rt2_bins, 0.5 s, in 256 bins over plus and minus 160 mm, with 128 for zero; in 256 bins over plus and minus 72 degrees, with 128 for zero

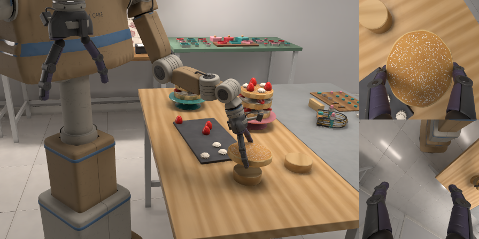R 366 -250 1300, 0 0 -100, 0 100 0, 126, tips 0 -74 146, 0 74 147. L 508 321 947, 37 13 -92, 33 -94 0, 126, tips 0 75 146, 0 -71 147. Base. Camera 941 -661 1522, -55 73 -40, 79 61 3

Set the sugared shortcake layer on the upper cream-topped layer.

0 128 128 128 128 128 128 0 128 128 128 128 128 128 100 149 194 128 128 141 25 128 128 128 128 128 128 128 128 128
